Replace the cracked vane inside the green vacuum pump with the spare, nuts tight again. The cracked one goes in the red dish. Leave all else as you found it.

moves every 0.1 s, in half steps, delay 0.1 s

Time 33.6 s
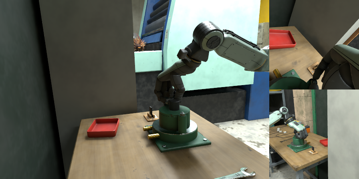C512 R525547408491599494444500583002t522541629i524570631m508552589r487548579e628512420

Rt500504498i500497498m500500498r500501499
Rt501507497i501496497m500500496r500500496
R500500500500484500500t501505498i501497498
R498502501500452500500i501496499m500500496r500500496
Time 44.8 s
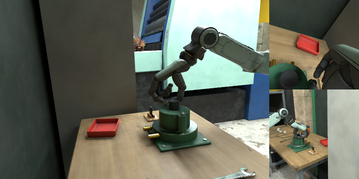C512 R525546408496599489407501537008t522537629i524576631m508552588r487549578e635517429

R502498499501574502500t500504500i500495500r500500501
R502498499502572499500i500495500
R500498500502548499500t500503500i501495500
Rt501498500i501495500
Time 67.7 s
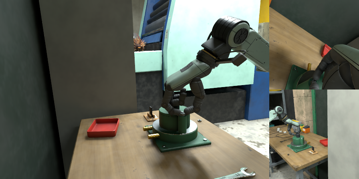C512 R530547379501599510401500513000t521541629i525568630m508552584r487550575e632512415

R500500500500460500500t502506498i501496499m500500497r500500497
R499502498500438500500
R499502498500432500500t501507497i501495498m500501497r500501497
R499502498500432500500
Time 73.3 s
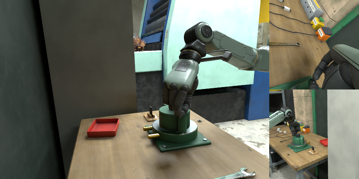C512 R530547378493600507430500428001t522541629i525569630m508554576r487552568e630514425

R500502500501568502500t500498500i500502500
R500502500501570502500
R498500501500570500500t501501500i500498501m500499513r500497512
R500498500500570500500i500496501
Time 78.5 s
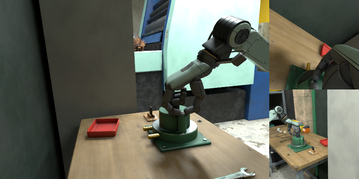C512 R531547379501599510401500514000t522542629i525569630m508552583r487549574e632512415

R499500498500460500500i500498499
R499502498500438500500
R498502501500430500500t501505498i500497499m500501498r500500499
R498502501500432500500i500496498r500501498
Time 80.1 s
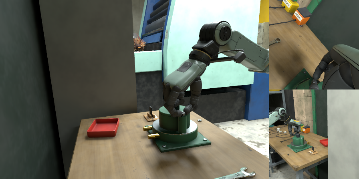C512 R530547379497600509407501463003t522540628i524571630m508553580r487550571e633515422

R500500500501572502500i500501500
R502500499501566502500t500504499i500499499m500500501
R500500500503540501500t500505498i500498498m500500497r500501498
R498498501503508501500m500500496r500500497
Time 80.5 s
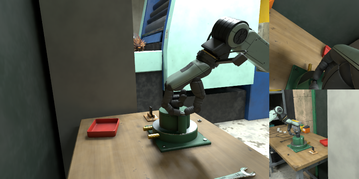C512 R530547379501600510401500513000t522541629i524569630m508552588r487548579e632513415

R498500501500472500500m500500496r500500496
R500500500500444500500m500500497r500500497
R498500501500432500500t501505498i501497499m500500497r500501497
R497500499500432500500m500500497r500501497
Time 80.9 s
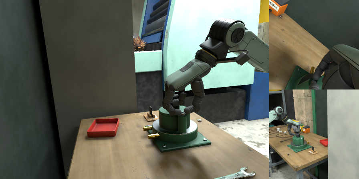C512 R530547379498599511401500485000t522542628i524569630m508552584r487549575e634514418

R499500498500432500500t501506498i501496499m500500497r500501497
R499502498498432501500t501507497i501495498m500500497r500501497
R499502498497432499500
R500502500499432498500t501508497i500494498m500501497r500501497
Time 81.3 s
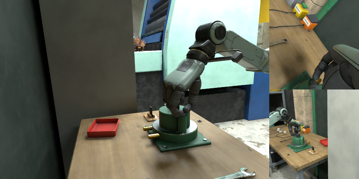C512 R530546378493599508426500433000t522542629i525569630m508552580r487550571e631514424

R499502498500436500500t501507497i500495498
R500500500500480500500t500503499i500498499m500500499r500500499
R498502501499534498500t500500499i501500500m500499502r500499502
R498502501499562498500t500499500i501501500
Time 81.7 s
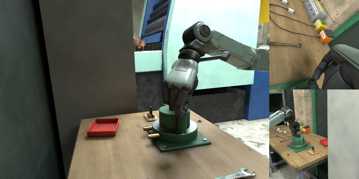C512 R530546378492599507436500423000t522541629i525569630m508553578r487550569e629513425

R501502502500568500500t500499500i500502500
R500500500501568502500t501498500
R500500500501568502500t501500500i499501500m500500503r500499503
R500500500500570500500i500497501m500500510r500498509
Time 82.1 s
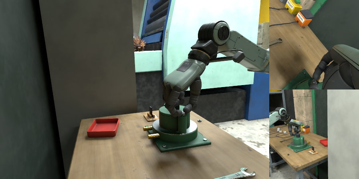C512 R530547379497599509406500465003t522540629i525570630m508552581r487550572e634515421

R500500500500570500500t500501500i500496501r500499508
R500498500501570502500t500502500i499500500
R500500500503552501500t500505498i500499498m500501499r500501500
R500500500503522501500m500500496r500500497
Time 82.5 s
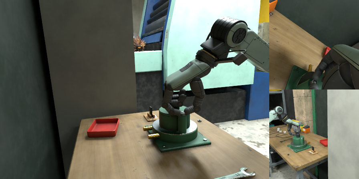C512 R530547379501600510401500512001t522541629i524569630m508552589r487549579e632513415

R500500500501486502500t500505499i500497499r500500496
R500500500500452500500m500500496
R498500501500434500500t501505498m500500497r500501497
R498502501500430500500t501505498i501496498m500500496r500501497
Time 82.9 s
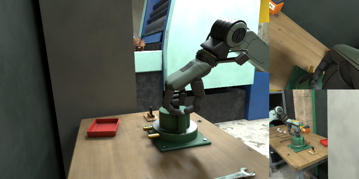C512 R530546379498599510401500484000t522542629i524569630m508553584r487549575e634514419

R498502501500432500500t501506497i501495498m500500497r500501497
R499502498500432500500t501507497m500500497r500501497
R499502498499432498500m500501497r500501497
R500502500499432498500t501508496i501494497m500501497r500501497
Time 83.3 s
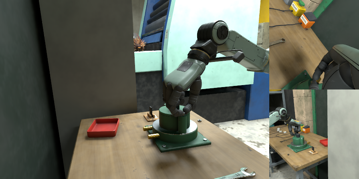C512 R530546378493599509422500437000t522542629i525569630m508553580r487550571e632514424

R500502500498432501500
R500502500498460501500t501505498i501496498
R498502501499514498500t500501500i500499500m500499501r500500501
R498502501499552498500t500499500i500501500
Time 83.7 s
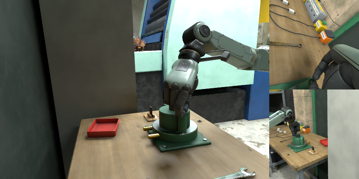C512 R530546378492599506439500421000t522542629i525569630m508553578r487551569e628513425

R500502500500566500500
R500502500500568500500t500498500i500502500m500500501
R500500500500568500500t500498500
R500500500501568502500t500501500i500498501m500500510r500497510
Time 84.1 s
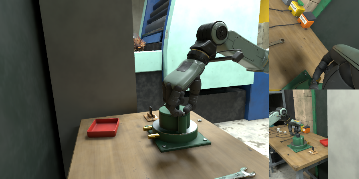C512 R530547379496600509411500454002t522540629i525570630m508553580r487551570e633515423

R500500500501570502500i500496501
R500498500501570502500i500498500
R500500500503560501500t501504498i500499498r500500501
R500500500502534499500t501506497i501497497m500500497r500501497
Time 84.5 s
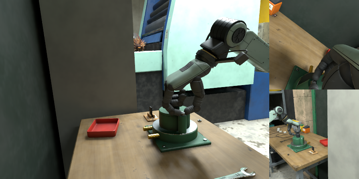C512 R530547379500600510400500505001t522540629i524569631m508552589r487548580e633514417

Rt501508496i501494496r500500496
Rt501507497i501495498m500500496r500500496
Rt500505499i500497499m500500496r500500497
R500500500500492500500t500503499i500498499m500500496r500500497
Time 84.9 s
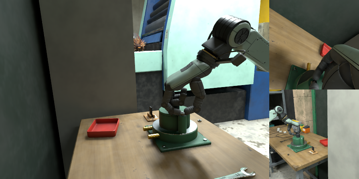C512 R531546379502599510401500514000t522542629i525569630m508553585r487548575e632512415

R500500500500464500500m500500496r500500497
R498502501500440500500m500500496r500501497
R498500501500432500500t501504498r500501497
R498500501500432500500t501505498i501497499m500501497
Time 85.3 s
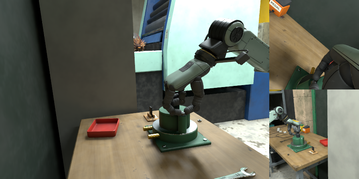C512 R530546379498599511403500476000t522541629i524569630m508553580r487549571e634514420

R500502500498432501500t501506498i501496499m500501497r500501498
R500502500498432501500t501507497i501495498r500501498
R500502500499432498500t501508497r500501498
R499502498499434498500t501508496i501494497m500500499r500501498
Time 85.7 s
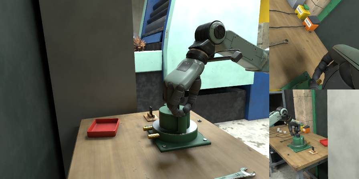C512 R530546378493599509423500436000t522542629i525569630m508554577r487550569e632515424

R499502498499442498500t501506497i501496498r500501499
R498502501499490498500t500502499i500499499r500500501
R498502501500542500500t500499500i500501500m500500501
R500502500500562500500r500499501
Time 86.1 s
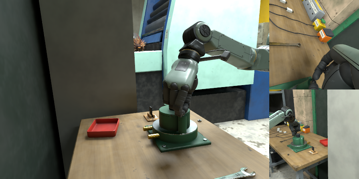C512 R530546378492599507434500425001t522541629i525569630m508554576r487551569e629513425

R502502499500566500500t500499500i500502500
R500502500500568500500t500498500
R501502502500570500500t500501500i499500501m500499510r500498509
R501500502501570502500i500496501m499499513r500498511
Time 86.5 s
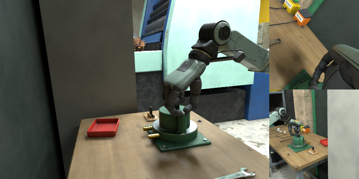C512 R530547379497600509405500468003t522540629i525571630m509553579r487549571e634515421

R500498500501570502500
R500500500502568499500t501503499i500499499m500500504r500500503
R500502500502546499500t501505498i500499498m500500498r500501498
R500500500m500500496r500500496
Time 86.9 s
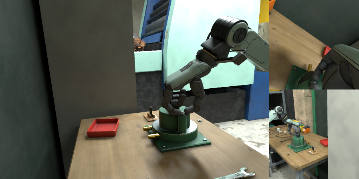C512 R530546379501600510401500511001t522541629i524569631m508552589r487548579e633513416

R500500500501478502500t501505499i501497499
R500500500501446502500m500500496r500500497
R498502501500434500500t501505498r500501497
R497502499500432500500t500505498i500496498m500500496
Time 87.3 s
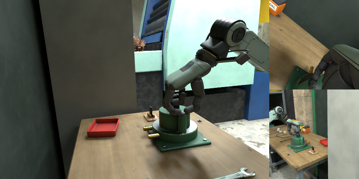C512 R530546379498599511401500488000t522542629i525569630m508552584r487548575e634514417

R499502498500430500500t500506497i500495498m500500497r500501497
R499502498499430498500t501507497m500500497r500501497
R498502501499432498500t501508497m500501497r500501497
R500502500500432500500i501494497m500501497r500501497
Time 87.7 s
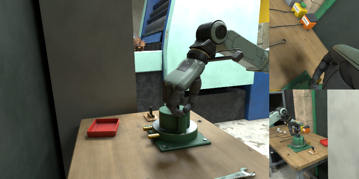C512 R530546378494599509420500440000t522542629i524569630m508553580r487550571e633514423

R499502498498432501500t501508496
R497502499497468499500t501504498i501497498m500499500r500500499
R498502501499524498500t501500500i500501500m500499502r500499502
R500502500500558500500t500499500
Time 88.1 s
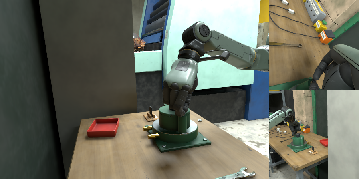C512 R530546378492599506442500419000t522542629i525569630m508553579r487551569e627512426

R500502500500566500500
R500502500500568500500t500498500i500501500
R500502500501568502500t500498500i500502500
R500500500501568502500t500501500i500497501m500500510r500499509
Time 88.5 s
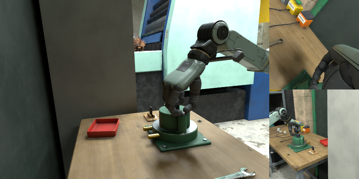C512 R530547379496600509407500463003t522540629i524571630m508552580r487550571e634515422

R500500500500568500500i500496501
R500500500500570500500i500495500
R500500500503556501500t501504498i501499498m500501501
R500500500503528501500t501506497i501497497m500500497r500500497
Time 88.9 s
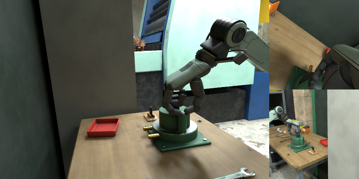C512 R530546379501600509400500507001t522540629i524568632m508552590r487549580e633513417

R501500502502494499500t501508496i501495496m500499496
R500500500500458500500i500496498m500500496r500500496
R500500500500436500500i501494497m500500496r500500497
R500500500500432500500t501508497m500500496r500500497
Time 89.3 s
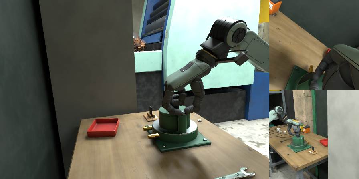C512 R530546379499599510400500493000t522542628i524569630m508552585r487549576e633513417

R499500498500432500500m500500496r500500497
R500500500498432501500m500500496r500501497
R500500500498432501500
R499500498500432500500i501493497m500500496r500501497
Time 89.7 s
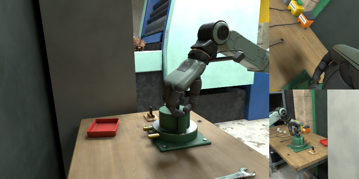C512 R530546378493599509421500439000t522542629i525569630m508552580r487550572e632514424

R499500498499432498500
R499500498499450498500t501505498i501496498m500500499
R498500501500502500500t500501499i500499499m500500502r500500501
R498500501500548500500t500500499i500501500r500500502
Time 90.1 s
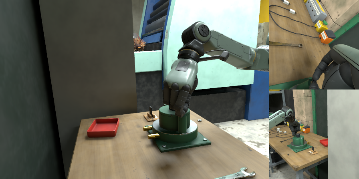C512 R530546378491599506445500417000t522542629i525568630m508552577r487550570e627512426

R500502500500566500500t500499500
R500500500500568500500t500499500i500502500
R500500500500568500500t500498500i500502500
R500502500500568500500t501501500i500498500m500500510r500498508
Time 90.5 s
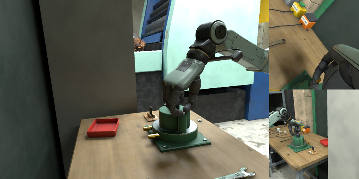C512 R530546379496600509409500458002t522540628i525570630m508552579r487550572e633515422

R500502500501570502500i500496500
R500498500501570502500t500501500i500495500
R501498502501566502500t500503499i500500499
R501500502503540501500t500505498i500498498m500500498r500501498
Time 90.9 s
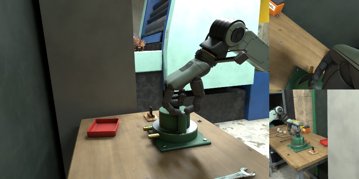C512 R530546379500600510400500502001t522540629i524568631m508552589r487548579e633514417

Rm500500496r500500497
R500500500500502500500r500500496
Rt501505499i501497499m500500496r500500497
Ri501496498m500500496r500500497
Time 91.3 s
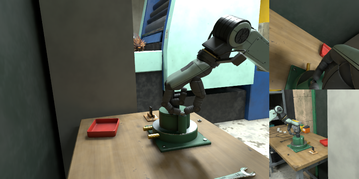C512 R531546379501599510401500514000t522542628i524569630m508552585r487548575e632512415

R500502500500494500500t501506498i501495498m500500496r500501497
R500502500500470500500m500500497r500501497
R499502498502444499500t501507497i501494497m500501497r500501497
R497502499500432500500i501493497m500501497r500501497
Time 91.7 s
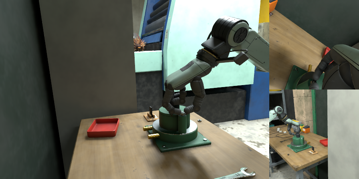C512 R530546379499599511400500492000t522542629i525569630m508553580r487549572e634514418

R499502498500430500500t501508497m500501497r500501497
R499502498500432500500
R499502498499432498500m500500498r500501498
R500502500497432499500
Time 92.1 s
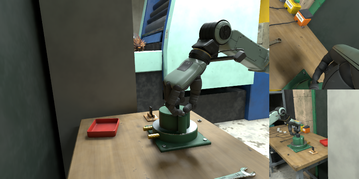C512 R530546378494599509418500443000t522542629i524569631m508554577r487551569e632514423

R500502500498432501500
R499502498500438500500t501507497i501494497
R499502498499480498500t500503499i500497499
R498502501499532498500t500499500i500501500
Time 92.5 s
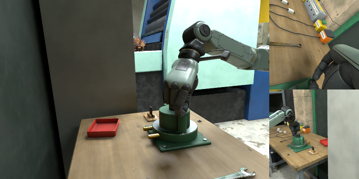C512 R530546378491599506444500417000t522542629i524568631m508553576r487551568e627512426

R500504500500560500500
R500504500500568500500t500499500
R500502500500570500500t500499500i500502500
R500500500501570502500t501501500i500499500m500499504r500499503
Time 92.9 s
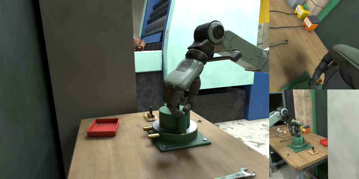C512 R530546378495600508415500447002t521540629i524570631m508553576r487551568e632514424

R500500500501570502500i500499500m500499513r500497512
R500498500501570502500t501505498i500496498m500499511r500498510
R500500500500570500500i501496498m500500505r500499504
R500500500501552502500m500501498r500501498
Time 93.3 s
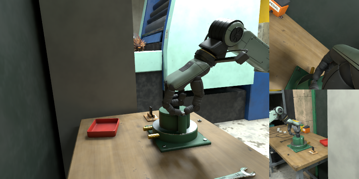C512 R530546379501600509400500504000t522541628i524569630m508552587r487549578e633513416

R498498501503524501500m500500497r500500497
R498500501502488499500t501505499m500500497r500501497
R500500500500454500500t501505498i500497499m500500496r500501497
R500500500500436500500t501506497i500496498r500500497
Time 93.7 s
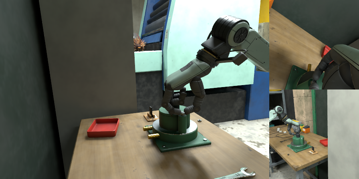C512 R530546379500599510400500497000t522542629i525569630m508552583r487550574e633514417

R498502501500430500500t501507497i501495498m500500496r500501497
R500502500498430501500i501494498m500500496r500501497
R500502500498432501500t501508496i501494497r500501497
R499502498500434500500m500501497r500501497
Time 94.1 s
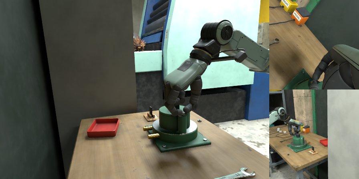C512 R530546378494599509415500447000t522542629i524569630m508553578r487551570e633515423

R499502498500434500500
R500502500499432498500
R500502500499458498500t501505498i501496498
R498502501499512498500t500501500i500499500m500499501r500500501
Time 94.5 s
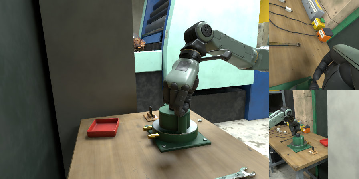C512 R530546378491599506445500416000t522542629i524569630m508554576r487551568e627512426

R498502501500552500500t500499500i500501500
R500502500500566500500
R500502500500570500500t500498500i500502500
R500500500501570502500t500498500
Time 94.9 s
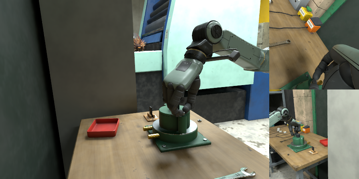C512 R530546379495600509414501449002t522540629i524570630m508553577r486551569e633514423

R500500500501568502500t501501500i500498501m499500512r500497511
R500500500501570502500i500496501
R500498500501570502500i500495500
R501498502501562502500t500503499i500499499r500500502
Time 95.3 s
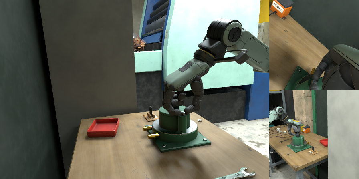C512 R530546379499599510400500492001t522540629i524569631m508552588r487548578e634514419

R501500502501536502500t500506498i501497497m500500498r500501497
R500500500500502500500t501508497i501495496m500500496r500500496
R500500500500464500500t501505498i501497498
R500500500500440500500m500500496r500500497
